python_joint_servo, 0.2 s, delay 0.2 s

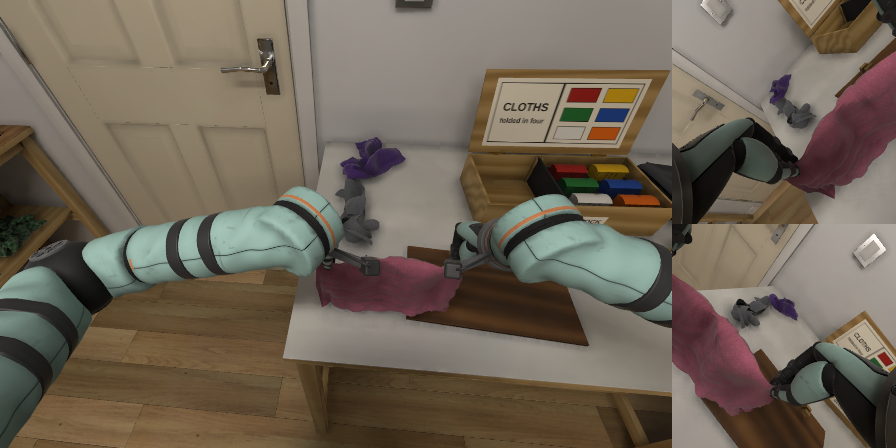R joints 57 57 -45 129 78 -110 104, 470 -158 149, -1 0 -100, 100 6 -1, 0, tips 11 34 105, 18 42 105, 5 42 105. L joints 67 37 -54 122 82 -129 125, 465 51 150, 0 0 -100, -100 2 0, 0, tips 12 -31 105, 18 -41 105, 7 -42 105. Torso joints 221. Base. Head 5 38. Camera 159 7 564, 68 7 -73, 9 -100 -1
right.servo_j([0.991, 0.992, -0.791, 2.248, 1.363, -1.926, 1.820])
right.gripper.move(0.000)
right.move_thumb(0.011, 0.034, 0.105)
right.move_index(0.018, 0.042, 0.105)
right.move_middle(0.005, 0.042, 0.105)
left.servo_j([1.167, 0.646, -0.945, 2.122, 1.423, -2.246, 2.178])
left.gripper.move(0.000)
left.move_thumb(0.012, -0.031, 0.105)
left.move_index(0.018, -0.041, 0.105)
left.move_middle(0.007, -0.042, 0.105)
torso.move(0.221)
base.move(0.000, 0.000, 0.000)
head.move(0.088, 0.664)

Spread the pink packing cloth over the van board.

right.servo_j([1.020, 0.979, -0.852, 2.360, 1.407, -2.044, 2.009])
right.move_thumb(0.016, 0.062, 0.090)
right.move_index(0.015, 0.023, 0.096)
right.move_middle(0.004, 0.033, 0.100)
left.servo_j([1.143, 0.720, -0.970, 2.266, 1.481, -2.304, 2.293])
left.move_thumb(0.016, -0.062, 0.090)
left.move_index(0.016, -0.023, 0.095)
left.move_middle(0.005, -0.033, 0.100)
